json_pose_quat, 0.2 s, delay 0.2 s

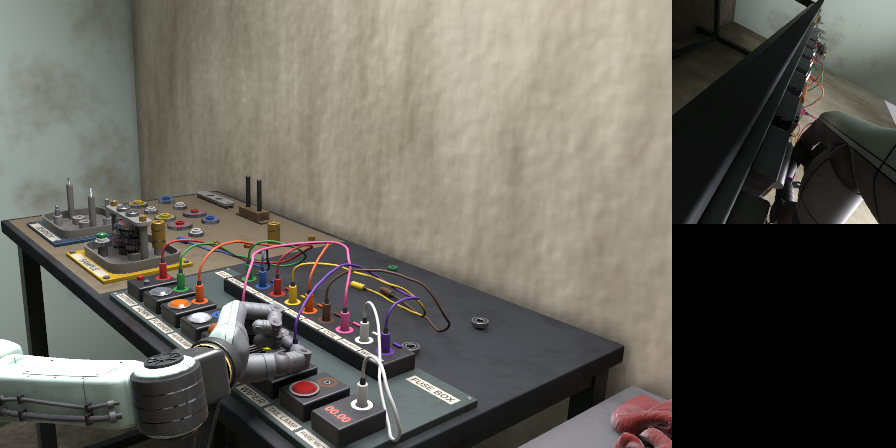R 325 -465 62, 80 -58 -18, 60 79 10, 0, tips 21 43 128, 25 67 130, 8 54 75, -13 52 67. Base. Camera -471 -829 476, 89 36 -27, 38 -93 2
{"arm": {"position": [0.325, -0.465, 0.062], "rotation": [0.620, 0.274, 0.716, -0.166], "gripper": 0.000, "thumb": [0.021, 0.043, 0.128], "index": [0.025, 0.067, 0.130], "middle": [0.008, 0.054, 0.075], "ring": [-0.013, 0.052, 0.067]}, "base": [0.000, 0.000, 0.000]}

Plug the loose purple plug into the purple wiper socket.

{"arm": {"position": [0.325, -0.466, 0.048], "rotation": [0.619, 0.274, 0.717, -0.166], "thumb": [0.026, 0.065, 0.116], "index": [0.030, 0.045, 0.116], "middle": [0.008, 0.053, 0.076]}}
